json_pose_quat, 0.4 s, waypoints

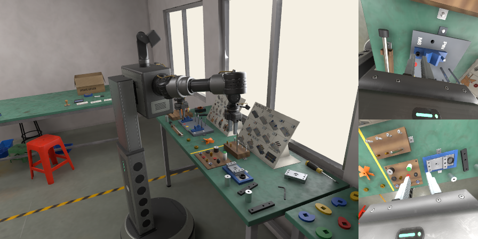R 364 -432 217, 0 0 -100, -17 -98 0, 41. L 461 298 73, 3 -1 -100, 97 -23 3, 16. Base. Camera -528 -1410 810, 46 81 -36, 86 -51 -7
{"right": {"position": [0.364, -0.432, 0.217], "rotation": [0.000, -0.996, 0.088, 0.001], "gripper": 0.041}, "left": {"position": [0.461, 0.298, 0.073], "rotation": [0.011, 0.784, 0.621, 0.009], "gripper": 0.016}, "base": [0.000, 0.000, 0.000]}

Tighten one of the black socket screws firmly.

{"right": {"position": [0.365, -0.431, 0.217], "rotation": [-0.001, -0.996, 0.087, 0.001]}, "left": {"position": [0.461, 0.297, 0.072], "rotation": [0.013, 0.422, 0.906, 0.002]}}
